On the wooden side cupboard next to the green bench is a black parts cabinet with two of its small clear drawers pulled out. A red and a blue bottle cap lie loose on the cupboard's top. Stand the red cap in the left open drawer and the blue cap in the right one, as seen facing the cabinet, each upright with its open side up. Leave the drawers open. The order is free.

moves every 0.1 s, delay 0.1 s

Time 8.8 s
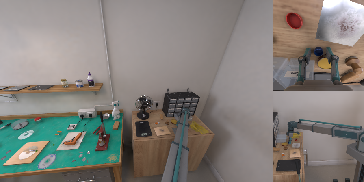C526 R631714455497599514403500474045e620656426

hold
hold
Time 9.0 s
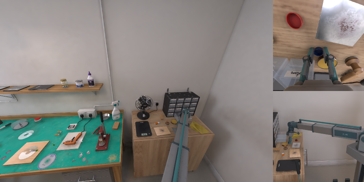C526 R631714456497599514403500474029e620656427

hold
hold
R500491494500503500500
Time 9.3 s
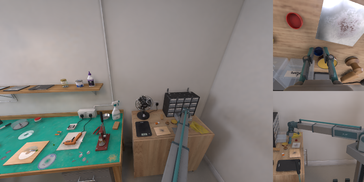C526 R631714456497599514403500474028e620656427

R501482488500506501500
R501473486501513501500
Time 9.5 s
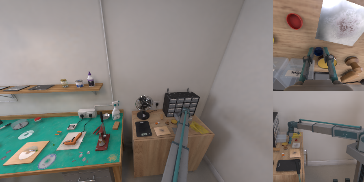C526 R631713455497599514403500476028e620655426

R501470488501518502500
R501469492501522502500
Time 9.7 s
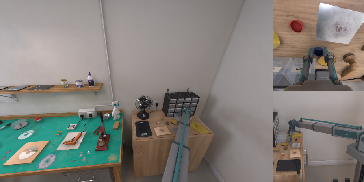C526 R631709452497599514401499483028e620652424

R501469496501524502500
R503470500501524502500
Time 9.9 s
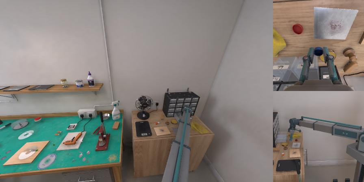C526 R631703451498599515400498496028e620647421

R506470504501524501500
R511475509501524502500
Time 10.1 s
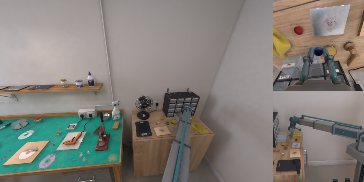C526 R632698451499599516401497510028e619643421

R516479514501524502500
R520485518501525502500
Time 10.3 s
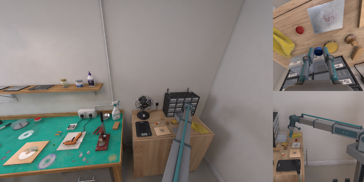C526 R634694452500599517403496523028e620639421

R522490520501525501500
R523494520502524501500
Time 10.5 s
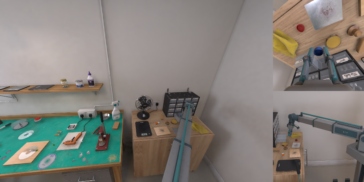C526 R637692455501599517407495537028e622636424

R523496521502524501500
R524498521502524502500
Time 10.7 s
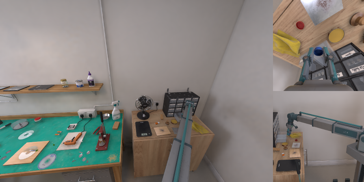C526 R641691459503598518413494550028e625635427

R524499521502524502500
R524500521501524502500
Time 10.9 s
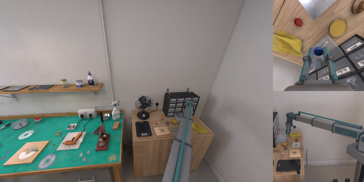C526 R645690462505598518421493561028e628635430

R523501521501524502500
R523502521501524501500
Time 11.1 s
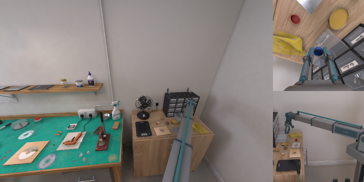C526 R649690466506598518431491571028e631635434

R523502521502524501500
R523501521502524501500
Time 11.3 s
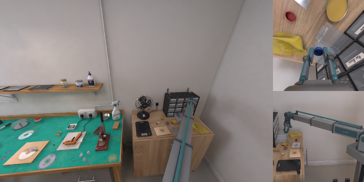C526 R653691469508598517441490580028e634635437

R523501521502524502500
R524501521501525502500
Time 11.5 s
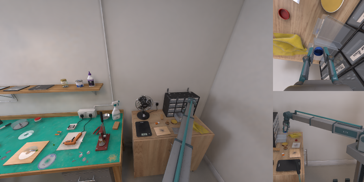C526 R656691473509598518453489588028e637635441

R524502521501525502500
R522501520501524502500
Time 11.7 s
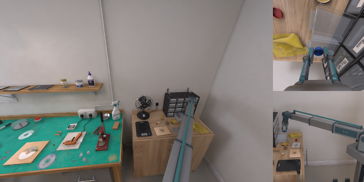C526 R660691476510598517466488593028e640635445

R518501517501523501500
R512501511501516501500
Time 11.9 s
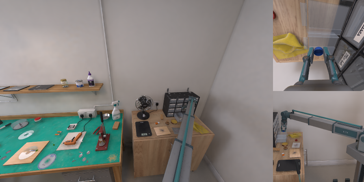C526 R664691480511598516480487597028e643636449

hold
R502500502501503500500
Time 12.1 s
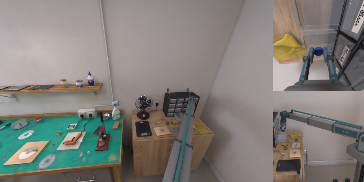C526 R666691481512598515489486598028e645636452

hold
hold
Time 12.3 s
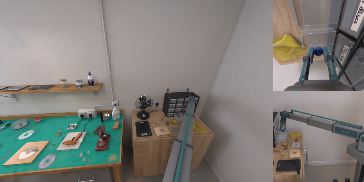C526 R666691482513598515491486599028e645636452

hold
R500510501
R500521502
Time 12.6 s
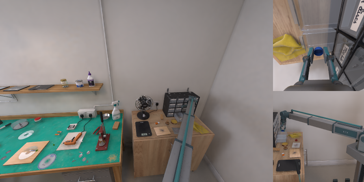C526 R666691482513598515491486599028e645636452

R499531504
R499534506
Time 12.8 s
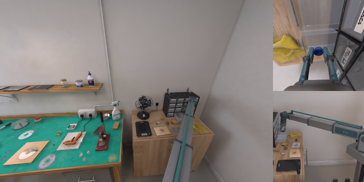C526 R666695482513598515491486599028e645638452

R499532507
R499529506
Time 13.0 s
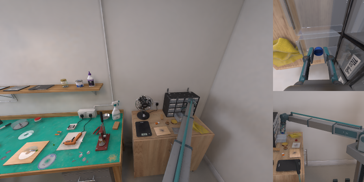C526 R666701483513598515491486599028e645643453

R500524504
R500519503
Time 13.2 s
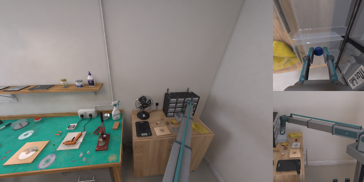C526 R666706484513598515491486599028e645648454

R500514501
R500511501
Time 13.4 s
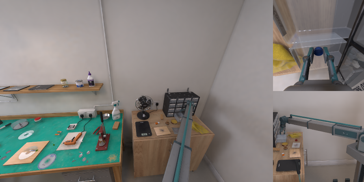C526 R666709485513598515491486599028e645651455

R500506500
hold
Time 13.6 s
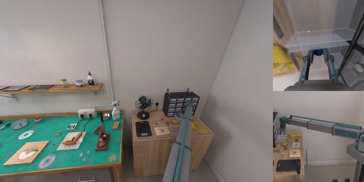C526 R666711485513598515491486599028e645653455

hold
R500500500
hold
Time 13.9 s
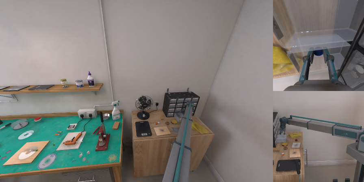C526 R666711485513598515491486599028e645653455

hold
R500500500500500500514
R500500500500500500506
hold
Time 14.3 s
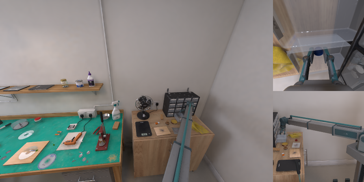C526 R666711485513598515491486599029e645653455

hold
hold
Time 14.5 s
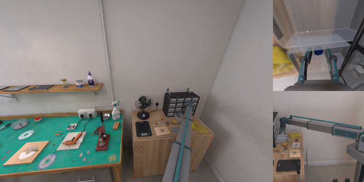C526 R666711485513598515491486599043e645653455

hold
hold
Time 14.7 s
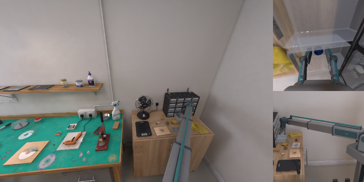C526 R666711485513598515491486599040e645653455

hold
hold
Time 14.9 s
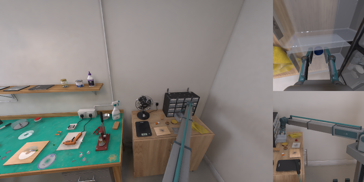C526 R666711485513598515491486599035e645653455

R500493500
R500486499
R500476496
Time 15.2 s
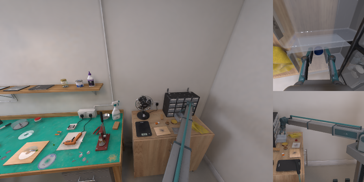C526 R666711485513598515491486599035e645653455

R500469492
R500460491
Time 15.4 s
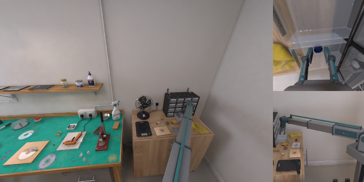C526 R666707484513598515491486599035e645650455

R499454488499500500500
R492456476498500502500
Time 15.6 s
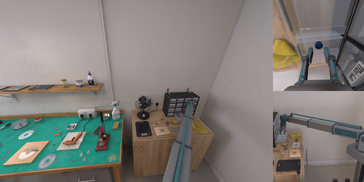C526 R666701483513598515491486599035e645644453

R485463461497500503503
R478476447496500503500
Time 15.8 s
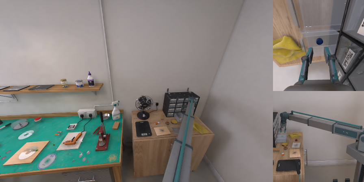C526 R665693480512598515491486599035e645637451

R474488439496500503507
R473496436495500503500
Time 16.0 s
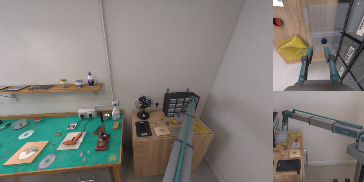C526 R662688472510599513491488599038e642633444

R472502435495500504504
R473511437495499504500
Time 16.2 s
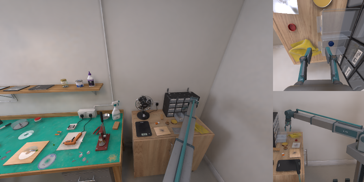C526 R658687462509599510491490599042e638631435

R475522442495499504500
R481534455495500504500
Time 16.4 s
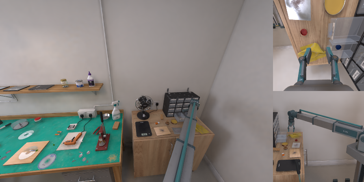C526 R653688451507599508491493599046e635632426

R487540470495500504500
R493538484496500504500
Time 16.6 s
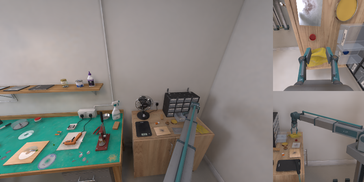C526 R649693442505600505491495599046e632636419

R497531493496500504503
R499519498
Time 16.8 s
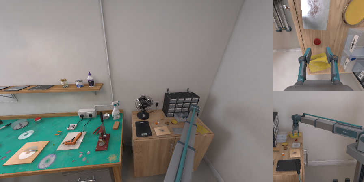C526 R648700439502600503491498600046e632642417

hold
hold
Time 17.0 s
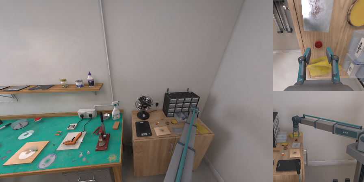C526 R647704438500600501491499600049e633646417

hold
hold
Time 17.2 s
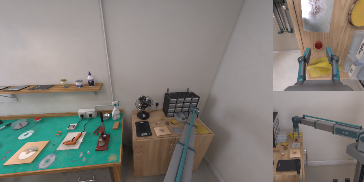C526 R647705438500600500491500600049e633646418

hold
R500500500
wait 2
R500509500
R500518500
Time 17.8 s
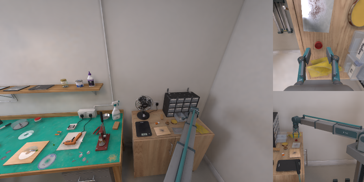C526 R647705438500600500491500600049e633646418

R500524501
R500524501
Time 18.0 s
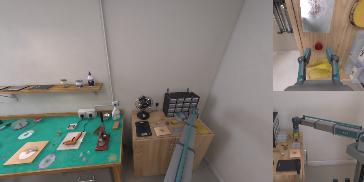C526 R647708438500600500491500600049e633648418

R500519500
R500513500
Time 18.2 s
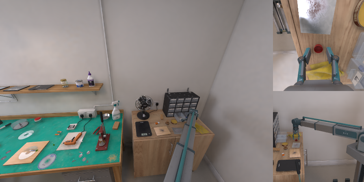C526 R647712438500600500491500600049e633652418

hold
hold
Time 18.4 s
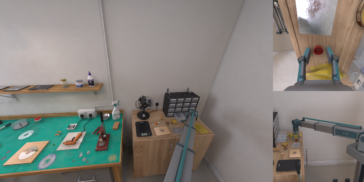C526 R647714438500600500491500600049e633654418

hold
R500500500500500500474
hold
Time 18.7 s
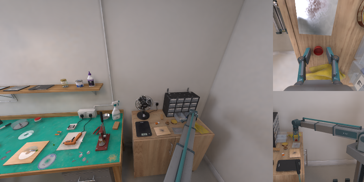C526 R647714438500600500491500600049e633655418

hold
hold
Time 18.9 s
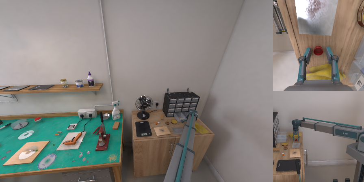C526 R647714438500600500491500600042e633655418

hold
hold
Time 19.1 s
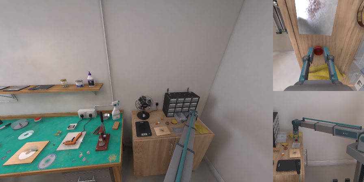C526 R647714438500600500491500600029e633655418

hold
hold
R500488500
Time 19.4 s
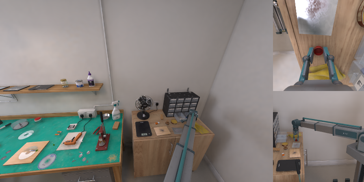C526 R647714438500600500491500600029e633655418

R500473501501500500500
R499455509502500500500
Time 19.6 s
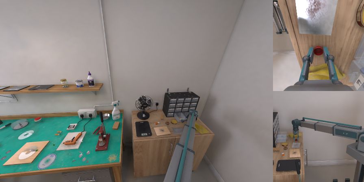C526 R647713438500600500491500600029e633654418

R497445519503500500500
R494449537504500501500
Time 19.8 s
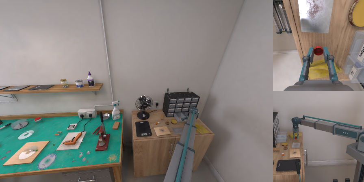C526 R647705440500600502491498600029e633649418

R493459552504500501500
R491474564504500501500
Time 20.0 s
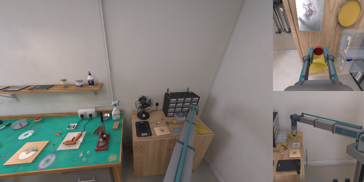C526 R646696446500600504491496600029e632641421

R490485569505500500500
R490494567505500500500
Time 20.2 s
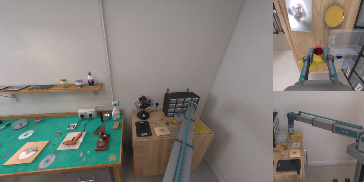C526 R645692456499600506491494599029e632636430

R491499560505500500500
R493501548505500500500
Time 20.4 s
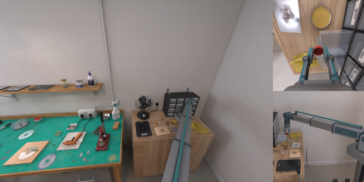C526 R643691468499600509491491599029e631635439

R495502535505500501500
R497501520
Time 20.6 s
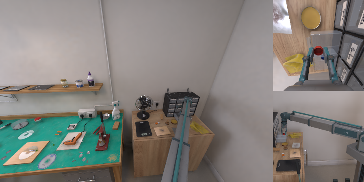C526 R642691476499599511491489599029e630635446

hold
hold
